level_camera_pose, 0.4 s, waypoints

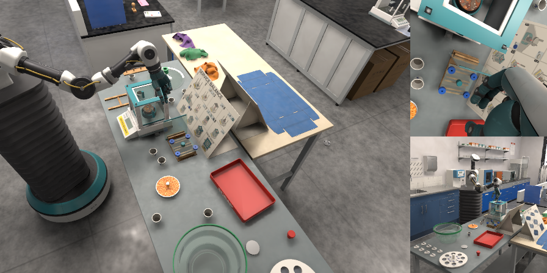R -140 815 889, 34 61 -72, 8 74 67, 26, tips 15 26 124, 23 67 125, 6 67 125, -10 40 66, -22 39 60. Base. Camera 1123, 5 76 64, 100 -6 0
R465704472534561428508574567026t500500500i500500500m500500500r500500500l500500500 B500500500

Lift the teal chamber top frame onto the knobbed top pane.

B584589440
